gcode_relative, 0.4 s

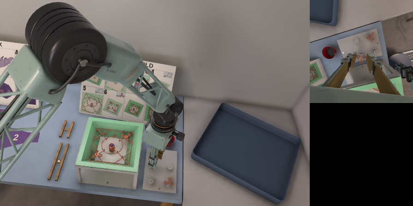R 547 -564 78, 0 0 -100, -92 39 0, 43. Camera -108 -509 1126, 68 -2 -73, 9 -99 10

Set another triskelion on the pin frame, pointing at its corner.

G91 G1 X4.5 Y17.6 Z80.9 A0.0 B0.1 C-6.1 S40.8
